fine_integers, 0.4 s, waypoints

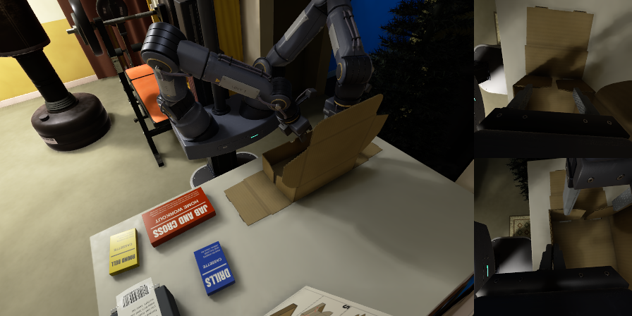R 400 126 64, -1 45 -89, 100 5 2, 3. L 474 206 84, 0 -1 -100, 100 6 0, 82. Base. Camera 905 -318 611, -67 26 -69, 44 89 -9
39969,12643,6372,-19071,-20148,-4785,271,47418,20559,8359,21507,22819,-48,8188,0,0,0

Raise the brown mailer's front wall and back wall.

39684,12551,6241,-19022,-19999,-4619,2274,47465,20806,6713,21567,23033,-334,8428,3,19,-1
